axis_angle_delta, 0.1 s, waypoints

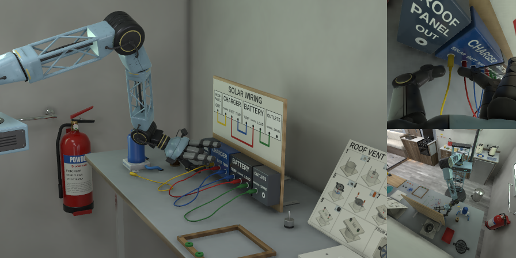R 894 -75 59, 66 -57 -49, -17 -75 64, 25, tips 0 -25 157, 30 124 157, 0 23 160, -30 119 162. Camera -490 -1793 780, 59 77 -25, 79 -61 0

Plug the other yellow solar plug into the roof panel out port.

position: 0.0 0.0 0.0; rotation: -0.30 0.95 -0.06 0.6; gripper: 2.4; thumb: 0.0 0.0 0.0; index: 0.0 0.0 0.1; middle: 0.0 0.0 0.0; ring: 0.0 0.4 -0.4
